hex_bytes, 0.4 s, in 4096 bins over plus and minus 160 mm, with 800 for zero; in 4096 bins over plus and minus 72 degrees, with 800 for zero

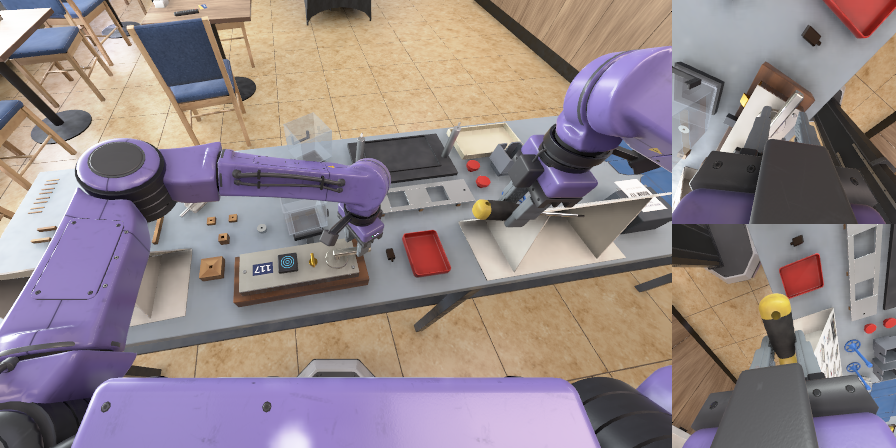R 300 366 261, 1 100 0, -1 0 100, 31. L 49 548 297, 0 100 0, 55 0 -83, 36. Base. Head 0 57. Camera 683, 0 84 54, 100 0 0

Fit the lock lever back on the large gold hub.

800800800800800800FFFA9C92481280680543B9EE800800800800800
